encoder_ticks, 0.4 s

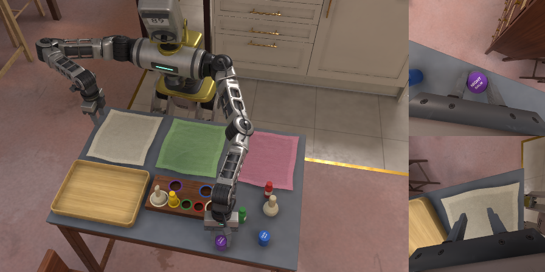R joints 108 62 -95 129 -77 93 -29, 331 -219 116, 0 0 -100, -99 -11 0, 46. L joints 78 33 -58 36 59 -77 15, 660 412 41, 32 9 -94, 27 -96 0, 39. Torso joints 305. Base. Camera 1197 575 1300, -59 -23 -77, -32 95 -3
3277,2755,965,3516,1175,3105,1713,46,2936,2424,1384,2461,2716,1170,2216,39,305,0,0,2048

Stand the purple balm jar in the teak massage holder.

3277,2755,965,3517,1175,3105,1713,46,2947,2489,1402,2630,2719,1073,2288,37,305,0,0,2048
